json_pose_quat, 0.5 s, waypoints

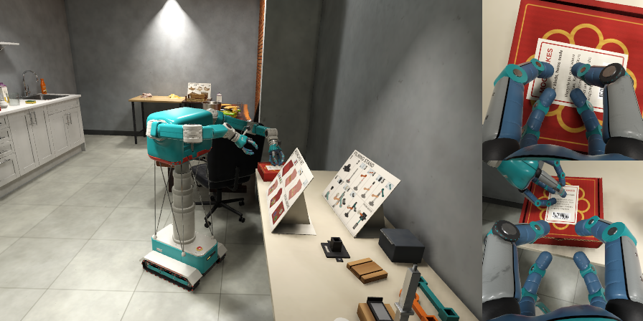R 501 68 182, 61 55 -57, 16 -79 -60, 41, tips 0 -27 123, 26 0 123, 0 27 123, -27 0 123. L 618 195 75, 46 -45 -77, -10 -88 46, 28, tips 0 22 123, 22 0 123, 0 -20 123, -21 0 123. Base. Camera 1246 -1497 700, -44 84 -32, 88 48 3
{"right": {"position": [0.501, 0.068, 0.182], "rotation": [0.325, -0.885, 0.033, -0.330], "gripper": 0.041, "thumb": [0.000, -0.027, 0.123], "index": [0.026, 0.000, 0.123], "middle": [0.000, 0.027, 0.123], "ring": [-0.027, 0.000, 0.123]}, "left": {"position": [0.618, 0.195, 0.075], "rotation": [0.240, 0.940, 0.008, 0.242], "gripper": 0.028, "thumb": [0.000, 0.022, 0.123], "index": [0.022, 0.000, 0.123], "middle": [0.000, -0.020, 0.123], "ring": [-0.021, 0.000, 0.123]}, "base": [0.000, 0.000, 0.000]}

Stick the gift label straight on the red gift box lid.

{"right": {"rotation": [0.325, -0.885, 0.036, -0.331]}, "left": {"position": [0.638, 0.210, 0.074], "rotation": [0.237, 0.941, 0.005, 0.242], "gripper": 0.034, "middle": [0.000, -0.026, 0.125], "ring": [-0.023, 0.000, 0.124]}, "base": [-0.001, 0.000, 0.001]}
